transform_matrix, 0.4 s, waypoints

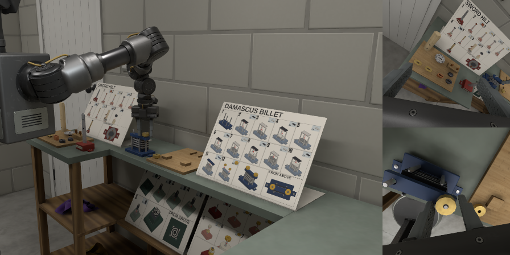R 563 -202 919, 0 0 -100, 41 -91 0, 41. L 351 426 1176, 73 -23 -64, 2 -93 36, 110. Base. Camera -618 -1226 1306, 81 54 -23, 56 -83 1
right matrix: 0.910 0.414 -0.002 0.563 0.414 -0.910 -0.004 -0.202 -0.003 0.003 -1.000 0.919; gripper: 0.041
left matrix: 0.683 0.020 0.730 0.351 0.272 -0.934 -0.230 0.426 0.677 0.356 -0.644 1.176; gripper: 0.110
base: 0.000 0.000 0.000

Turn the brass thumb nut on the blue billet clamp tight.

right matrix: 0.243 0.970 -0.005 0.564 0.970 -0.243 0.002 -0.202 0.001 -0.005 -1.000 0.918
left matrix: 0.684 0.020 0.730 0.350 0.273 -0.934 -0.230 0.427 0.677 0.356 -0.644 1.175
